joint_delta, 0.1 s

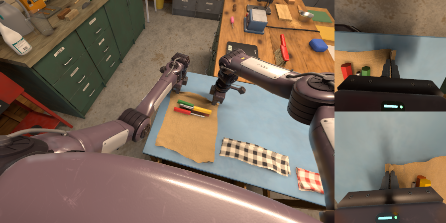R joints 84 8 -115 46 -66 13 45, 607 -116 894, 1 0 -100, -100 4 -1, 3. L joints 40 -8 -10 52 2 -93 -81, 632 97 895, 1 0 -100, 100 -4 1, 3. Torso joints 821. Base. Camera 121 17 1516, 50 14 -86, 27 -96 0

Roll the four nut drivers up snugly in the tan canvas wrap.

R496497498495500503498502 L498501501499500501500497 B500500500
